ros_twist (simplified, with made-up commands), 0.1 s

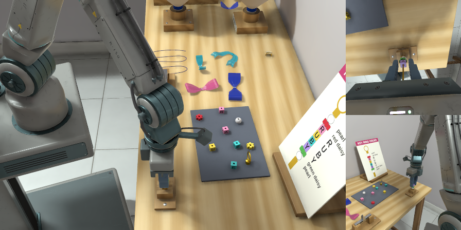R 306 -351 69, 0 1 -100, -33 -94 0, 25. Camera 166 -871 798, 21 68 -70, 95 -32 -2

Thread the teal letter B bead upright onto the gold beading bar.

twist: {linear: {x: 0.060, y: -0.022, z: 0.026}, angular: {x: 0.00, y: 0.00, z: 0.00}}
gripper: {position: 0.025}
